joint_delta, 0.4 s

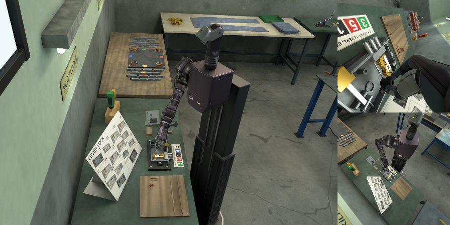R joints -42 38 -20 122 0 -26 -25, 226 -160 64, 41 -23 -88, 49 87 0, 5, tips 13 27 104, 13 52 105, 6 38 53, -8 36 47, -18 35 43. Torso joints 927. Base. Camera 1017 941 1270, -50 -64 -58, -82 57 7

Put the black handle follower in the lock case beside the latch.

R472503521494494523507495t501515495i503486495r500500500l500500500 B500500500
